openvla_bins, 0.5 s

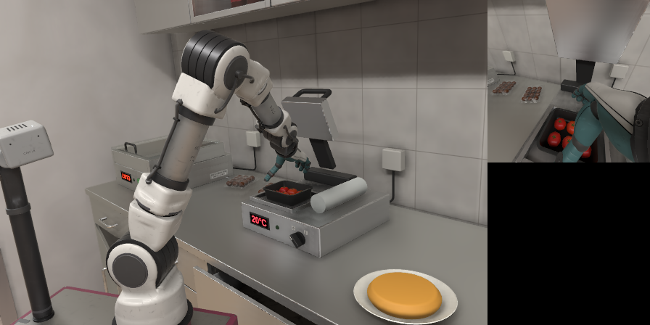R 124 34 1313, -24 75 62, 76 -25 60, 96, tips 15 -26 116, 21 117 117, 4 118 118, -13 119 114. Camera 551, -9 -96 -25

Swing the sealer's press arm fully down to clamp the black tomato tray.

123 110 120 129 128 120 255 128 139 134 128 116 135 128 115 133 128 116 134
